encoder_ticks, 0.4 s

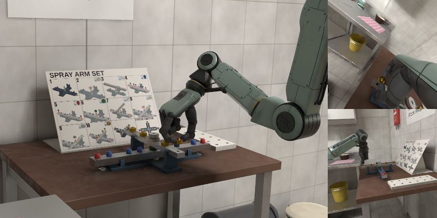R joints -9 4 112 38 -105 -66, 449 185 100, 0 0 -100, 2 100 0, 9, tips 22 36 128, 24 74 131, 8 54 76, -14 52 67. Torso joints 753. Base. Camera -762 998 487, 83 -52 -19, -53 -85 3
1945,2095,3319,2478,859,1296,9,22,36,128,24,74,131,8,54,76,-14,52,67,753,0,0,2048

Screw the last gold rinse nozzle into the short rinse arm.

1944,2085,3282,2471,897,1267,0,23,45,125,25,65,126,8,54,76,-14,51,67,753,0,0,2048
